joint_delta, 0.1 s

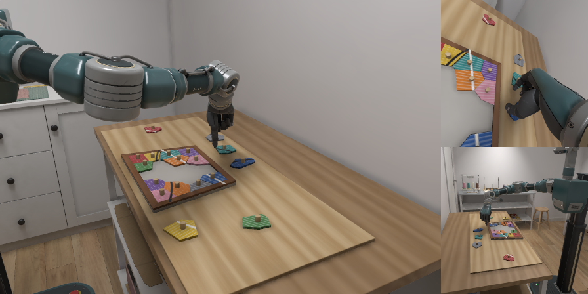R joints 74 54 -82 86 104 -55 -42, 582 -183 89, -1 -1 -100, 42 91 -2, 22, tips 15 21 124, 15 73 125, 6 43 74, -10 40 66, -22 39 59. Torso joints 678. Base. Camera 169 -1063 460, 41 83 -38, 90 -44 -1

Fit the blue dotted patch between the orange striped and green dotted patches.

R520494464476403579708499t500500500i500499500m500500500r500500500l500500499 B500500500
